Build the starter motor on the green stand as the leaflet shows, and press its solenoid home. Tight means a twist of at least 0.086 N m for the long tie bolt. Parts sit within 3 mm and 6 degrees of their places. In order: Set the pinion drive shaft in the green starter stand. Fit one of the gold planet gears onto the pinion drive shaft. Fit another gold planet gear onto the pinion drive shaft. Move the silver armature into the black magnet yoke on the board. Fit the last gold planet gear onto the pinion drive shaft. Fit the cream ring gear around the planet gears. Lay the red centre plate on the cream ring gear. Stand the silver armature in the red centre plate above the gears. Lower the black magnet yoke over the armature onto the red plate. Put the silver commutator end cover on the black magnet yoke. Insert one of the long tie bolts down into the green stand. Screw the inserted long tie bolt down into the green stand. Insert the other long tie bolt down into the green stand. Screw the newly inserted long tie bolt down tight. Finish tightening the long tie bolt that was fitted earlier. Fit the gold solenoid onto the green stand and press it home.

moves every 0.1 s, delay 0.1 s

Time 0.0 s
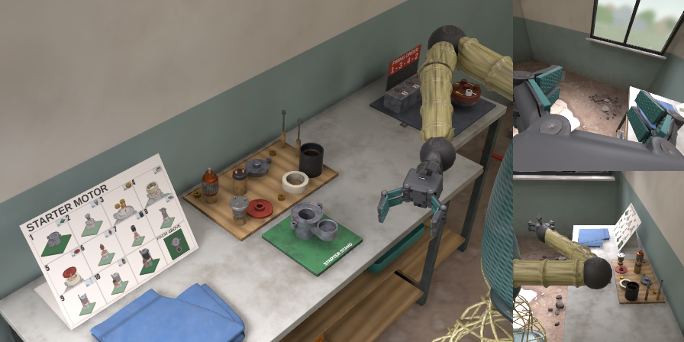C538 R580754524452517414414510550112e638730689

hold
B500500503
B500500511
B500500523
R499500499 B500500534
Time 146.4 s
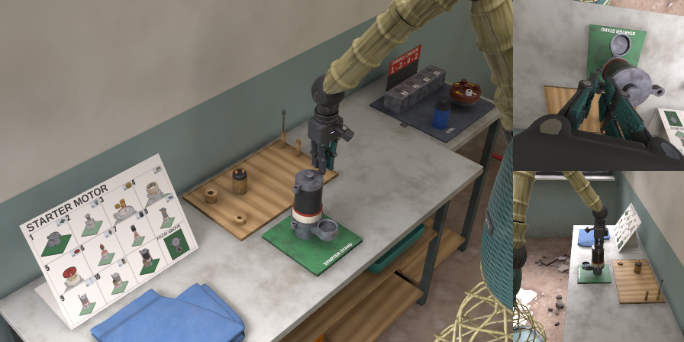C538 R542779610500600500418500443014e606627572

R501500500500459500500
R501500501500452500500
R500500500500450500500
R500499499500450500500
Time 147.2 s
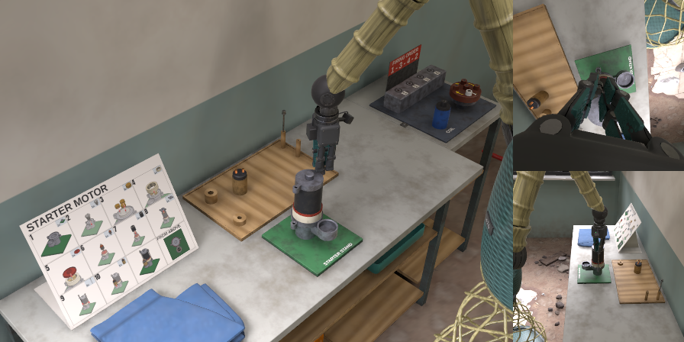C538 R542779610500600500540500408014e612624607

R501500500500451500500
R501500499500451500500
R500500499500451500500
R500500499500450500500
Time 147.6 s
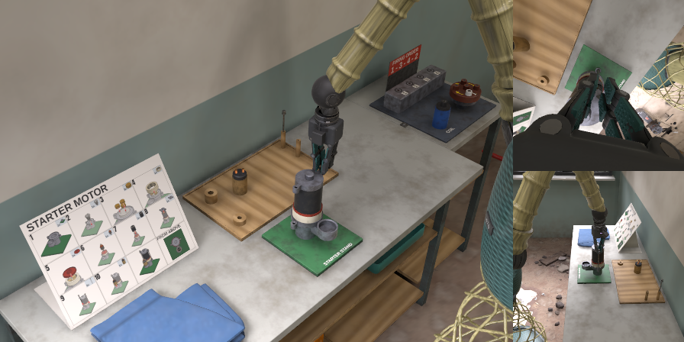C538 R542779610500600500592500461014e615627626

R500500500499450500500e506513543
R501500500499451500500
R500500499500451500500
R500501499500451500500
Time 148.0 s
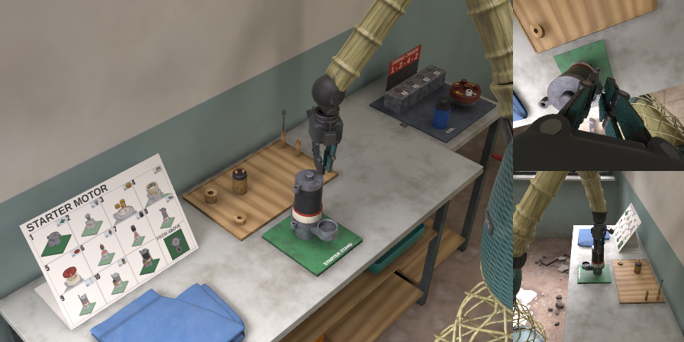C538 R542779610499600500593501536014e617633645

R500501500500451500500
R500500500500451500500
R501500499500450500500
R500500499500450500500
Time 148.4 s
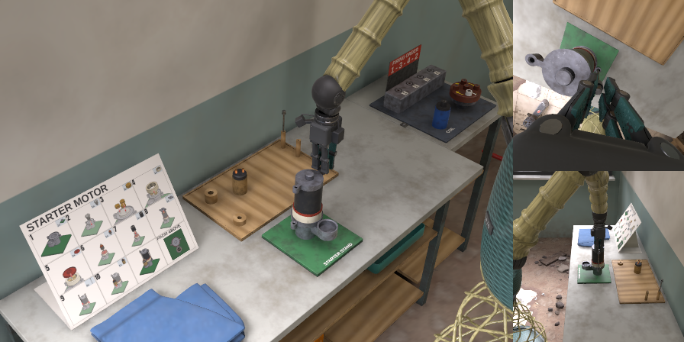C538 R542779610499600500543500590014e618644663

R500500499499455500500
R500500499499474500500
R500500500500492500500
hold
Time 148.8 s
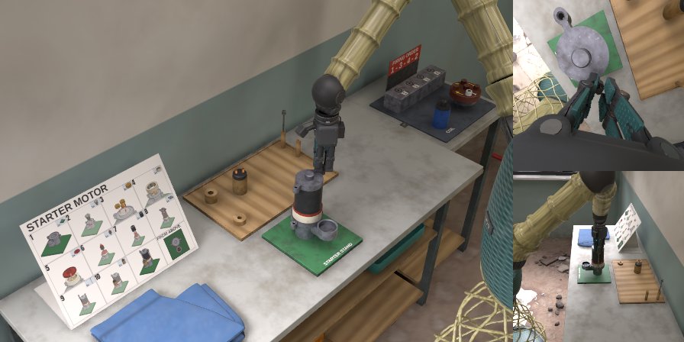C538 R542779610499600499492501600014e618651671

R500499498500501500486
hold
R500500500500500500500
R501500499
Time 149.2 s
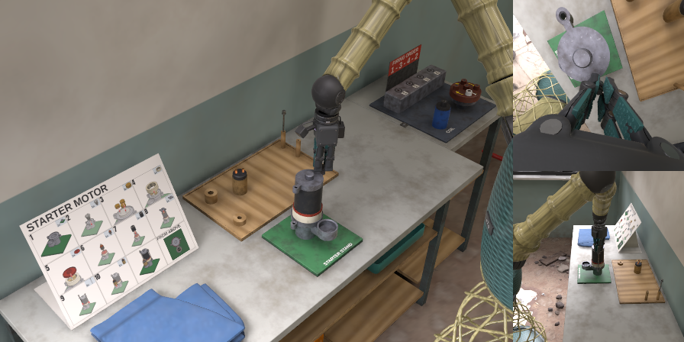C538 R541779610499600499493501600004e618651671

R501500499500505500500
R501500499500526500500
R501500499500545500500e498478473
R501500499500553500500
